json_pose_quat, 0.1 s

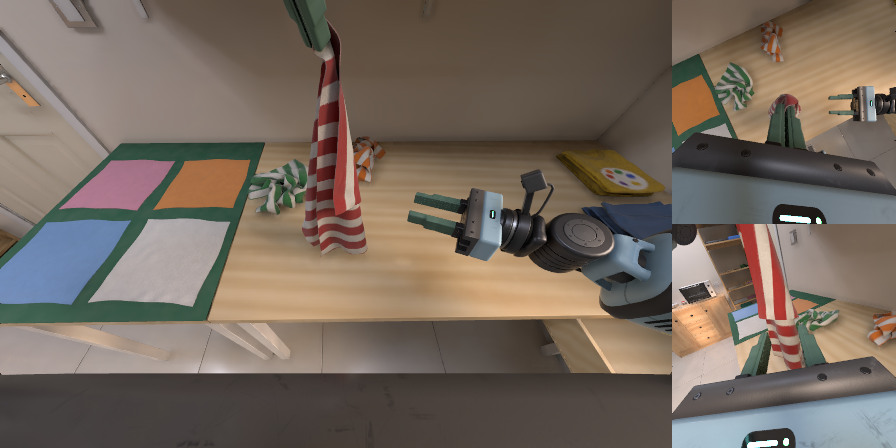R 460 -147 1010, 43 90 -10, 90 -44 1, 39. L 489 22 1247, 51 -24 -82, -60 -79 -13, 2. Base. Head 0 52. Camera 189 0 1304, 62 0 -78, 0 -100 0
{"right": {"position": [0.460, -0.147, 1.010], "rotation": [0.352, -0.626, -0.398, -0.571], "gripper": 0.039}, "left": {"position": [0.489, 0.022, 1.247], "rotation": [0.030, 0.900, -0.321, 0.295], "gripper": 0.002}, "base": [0.000, 0.000, 0.000], "head": [0.000, 0.899]}

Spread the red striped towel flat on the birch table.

{"right": {"position": [0.464, -0.144, 1.010], "rotation": [0.339, -0.634, -0.384, -0.579]}, "left": {"position": [0.497, 0.020, 1.248], "rotation": [0.019, 0.916, -0.269, 0.298], "gripper": 0.003}}
